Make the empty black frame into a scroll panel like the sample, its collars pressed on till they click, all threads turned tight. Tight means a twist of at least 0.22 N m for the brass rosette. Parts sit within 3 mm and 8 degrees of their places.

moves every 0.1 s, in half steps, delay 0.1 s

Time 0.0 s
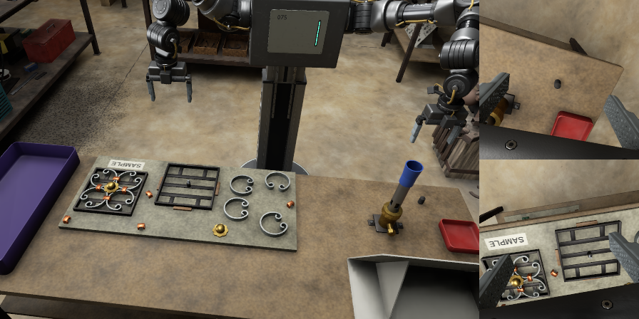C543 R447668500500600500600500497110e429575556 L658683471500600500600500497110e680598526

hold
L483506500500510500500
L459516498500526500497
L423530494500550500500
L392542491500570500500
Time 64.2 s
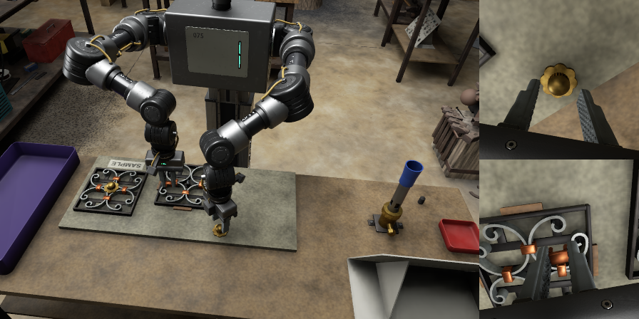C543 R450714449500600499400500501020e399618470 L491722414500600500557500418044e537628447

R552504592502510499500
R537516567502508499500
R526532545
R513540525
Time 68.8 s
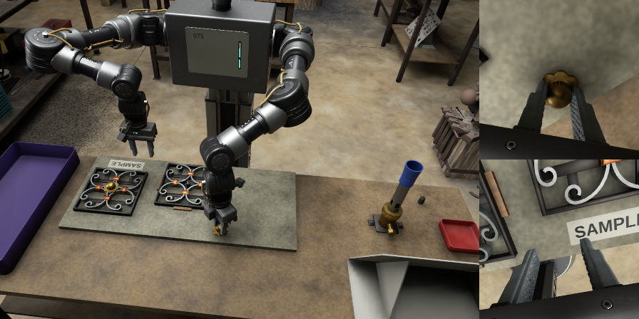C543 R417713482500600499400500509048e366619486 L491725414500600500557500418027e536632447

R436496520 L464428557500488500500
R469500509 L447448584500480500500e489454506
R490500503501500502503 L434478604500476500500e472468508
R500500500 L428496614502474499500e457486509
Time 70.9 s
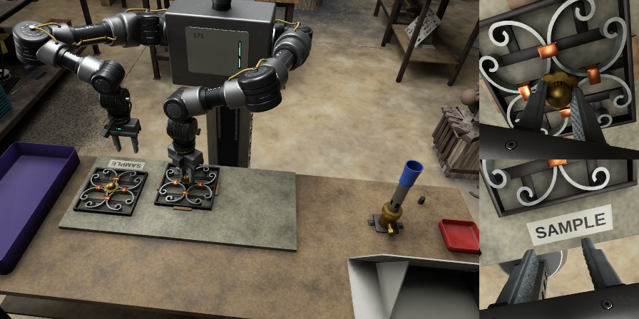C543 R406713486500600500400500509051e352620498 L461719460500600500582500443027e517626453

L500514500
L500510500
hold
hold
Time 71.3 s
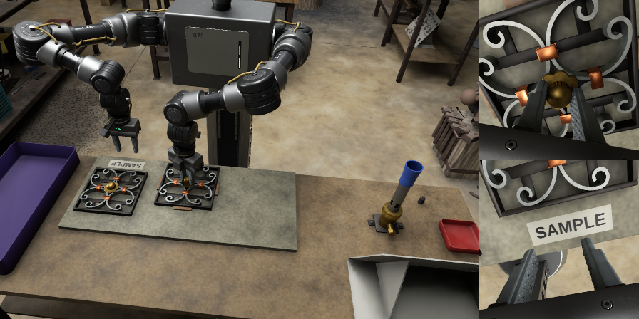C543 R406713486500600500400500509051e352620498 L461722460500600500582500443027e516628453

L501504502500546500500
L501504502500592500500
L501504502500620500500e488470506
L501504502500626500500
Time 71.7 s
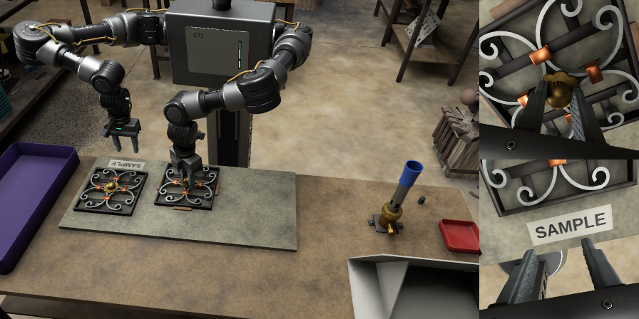C543 R406713486500600500400500509051e352620498 L461722459500600500564500423027e516626453

L501504502500626500500
L501502502500626500500e486468512
L501502502500626500500
L501502502500626500500
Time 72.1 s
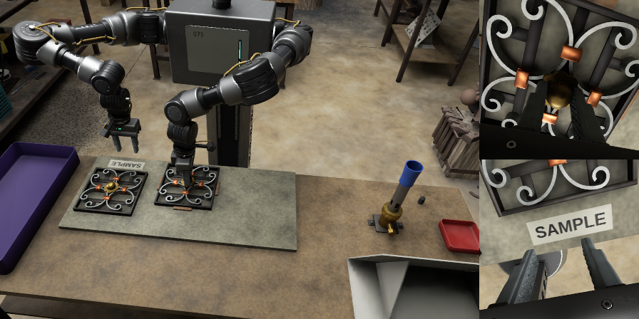C543 R406713486500600500400500509051e352619498 L461722459500600500487500401027e513620455

L501502502500624500500e492486506
L501502502500626500500e493494504
L501502502500624500500e498498501
L501502502500624500500e499506498
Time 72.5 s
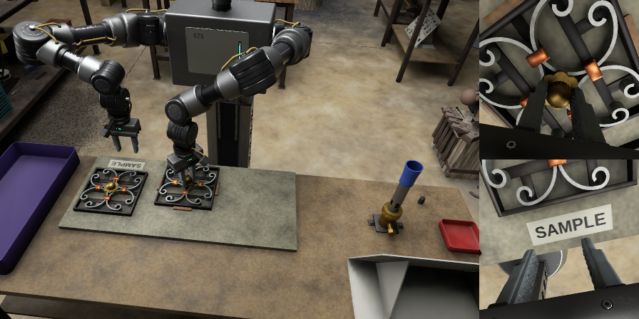C543 R406713486500600500400500509051e352620498 L461722459500600500417500444027e512616456

L501502502500626500500
L501502502500626500500e502504499
L501502502500624500500
L501502502500624500500e504504498
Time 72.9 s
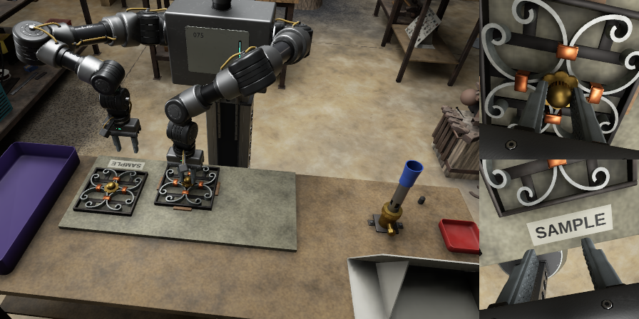C543 R406713486500600500400500509051e352619498 L461722459500600500403500524027e511616456

L502502504500624500500e499504498
L502502504500624500500e503506496
L501502502500624500500e502504499
L503502501500624500500e500502500
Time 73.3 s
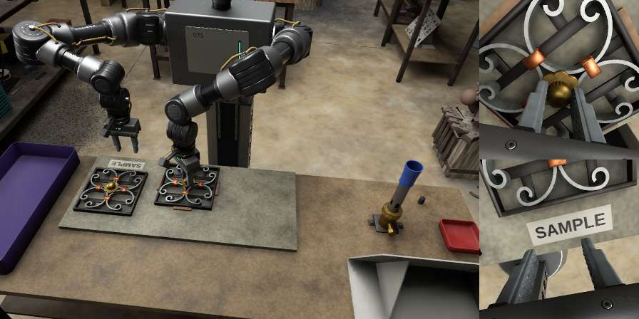C543 R406713486500600500400500509051e352619498 L461722459500600500453500588027e511616456

L503502501500624500500e500502500
L503502501500624500500e498498501
L503502501500624500500e504502498
L503502501500624500500e502500499
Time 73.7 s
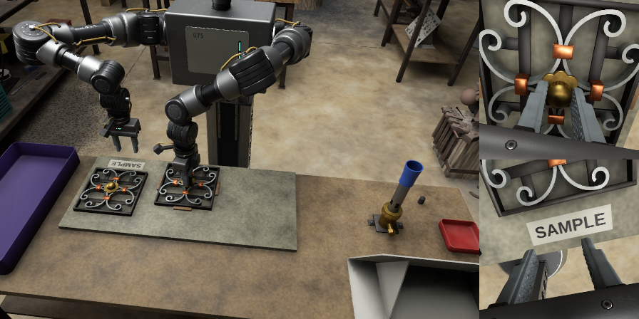C543 R406713486500600500400500509051e352620498 L461722459500600500534500594027e511616456

L503502501500624500500e502504499
L503502501500626500500
L503502501500624500500
L503502501500616500510
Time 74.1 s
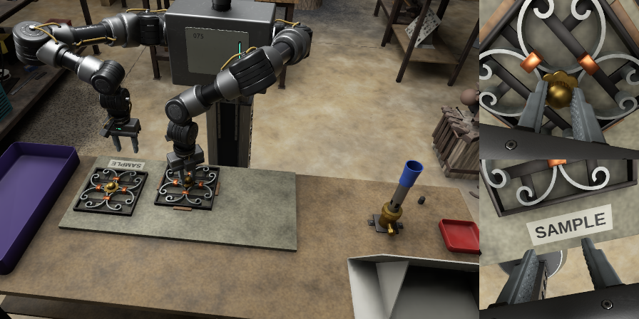C543 R406713486500600500400500509051e352620498 L461722460500600500592500538027e511616456

L503502501500578500500
L502500499500534500500
hold
L499500498
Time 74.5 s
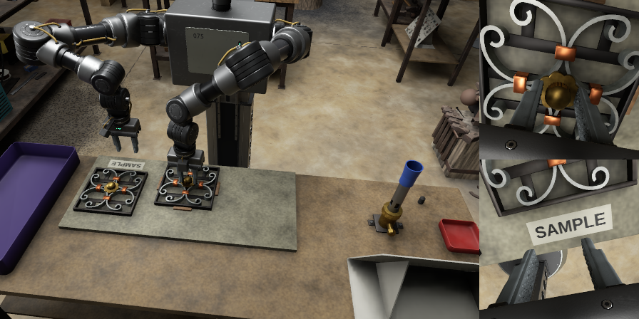C543 R406713486500600500400500509051e352620498 L462723460500600500599500484037e509612458

hold
hold
hold
L500496500
L501494502500492500500
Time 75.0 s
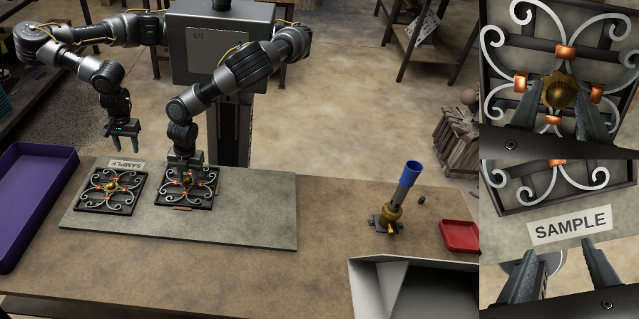C543 R406713486500600500400500509051e352620498 L461723460500600500599500484037e509612458

L501494502500454500500
L500498500500412500500
L500500500500384500500
L500500500500376500500
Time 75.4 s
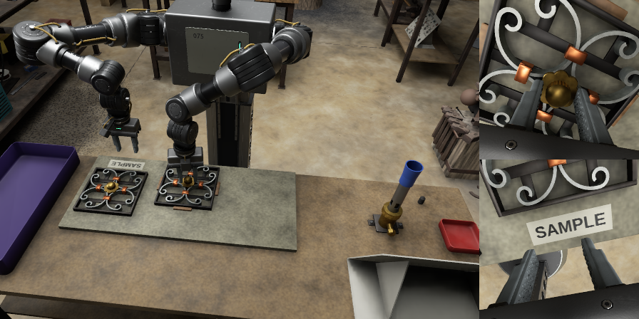C543 R406713486500600500400500509051e352620498 L462722460500600500599500512037e511614457

L500500500500374500500
L500500500500376500500
L500500500499378498500
L501500502500378500500
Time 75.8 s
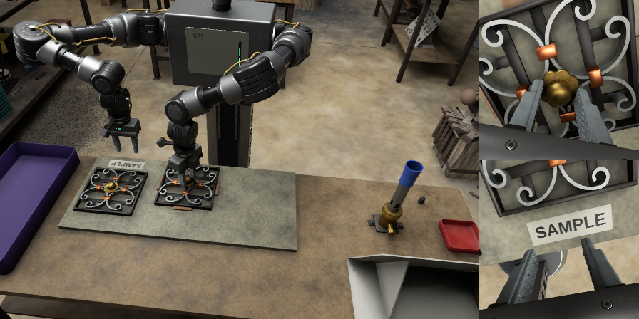C543 R406713486500600500400500509051e352620498 L461722460500600500549500587037e514620455

L500500500500376500500
L502500499500376500500
L500500500499376498500
L500500500499376498500e501508497
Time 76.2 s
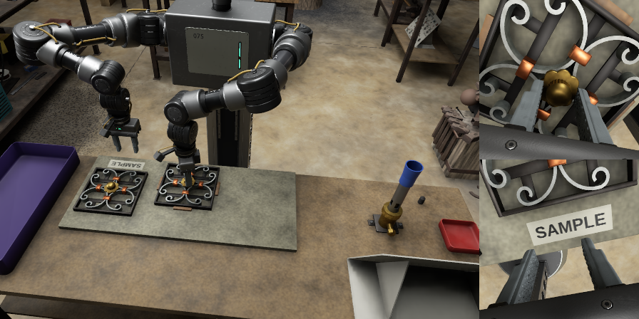C543 R406713486500600500400500509051e352620498 L462722459500600500468500595037e516626453

L500500500500378500500e500500500
L500500500500376500500e500490500
L501502502500376500500
L500498500500376500500e500494500
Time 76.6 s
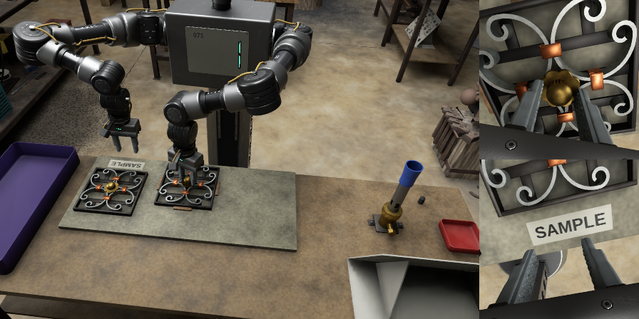C543 R406713486500600500400500509051e352620498 L461722460500600500408500540037e517628453

L502500499500376500500
L500498500500376500500e500494500
L501500502499376498500e496502502
L500500500500378500500e498492501
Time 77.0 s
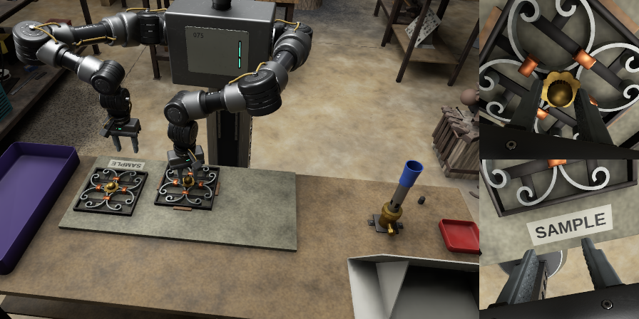C543 R406713486500600500400500509051e352619498 L462722459500600500409500459037e517628452

L500500500500376500500e500500500
L502498499500376500500e502496499
L501502502500376500500e496502502
L500500500500376500500e498498501
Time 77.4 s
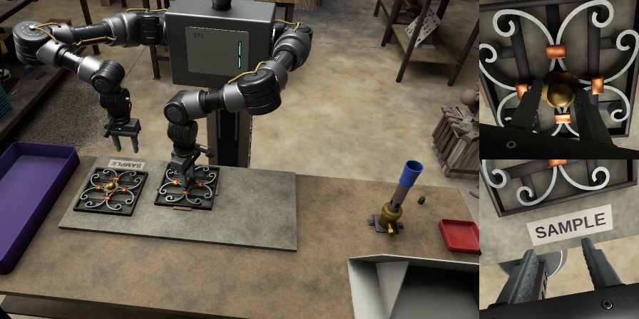C543 R406713486500600500400500509051e352620498 L462722460500600500469500405037e517628453

L500500500500376500500e498500501
L500500500500382500500
L500500500500422500500
hold
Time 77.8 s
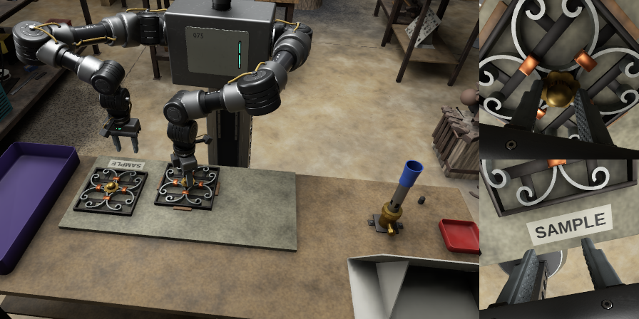C543 R406713486500600500400500509051e352620498 L461722460500600500546500411037e516628453

hold
L501500502500500500479
hold
hold
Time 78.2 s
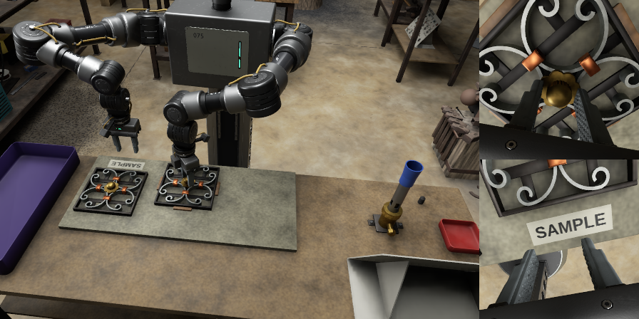C543 R406713486500600500400500509051e352620498 L461722460500600500552500415031e517629452

hold
L500498500500508500500
L500500500500544500500
L500500500500584500500e496476502
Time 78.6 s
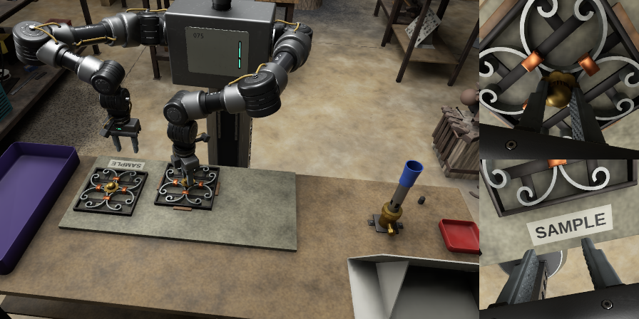C543 R406713486500600500400500509051e352620498 L462722460500600500549500413026e517629452

L500500500502610499500
L500500500502618499500
L500500500500618500500e490468507
L501500502500618500500
